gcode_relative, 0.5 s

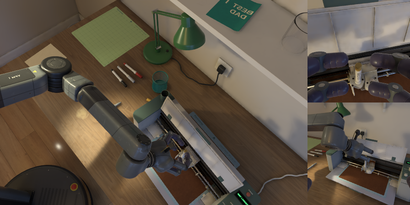R 589 -94 405, 40 89 -23, 92 -40 3, 151, tips 22 -87 176, 22 87 176, -22 87 176, -22 -87 176. L 785 254 193, 72 34 -61, 43 -90 0, 27, tips 22 23 156, 22 -23 156, -22 -23 156, -22 23 156. Camera 656 3 1122, 0 44 -90, 100 5 3

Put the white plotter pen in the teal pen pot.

T1 G91 G1 X0.0 Y0.2 Z0.0
T2 G91 G1 X33.2 Y15.1 Z-25.1 A0.0 B0.0 C0.0 S18.0
T2 M100 (thumb) 0.0 -1.3 -2.0
T2 M100 (index) 0.0 3.8 -2.5
T2 M100 (middle) 0.0 3.8 -2.5
T2 M100 (ring) 0.0 -4.3 -2.1
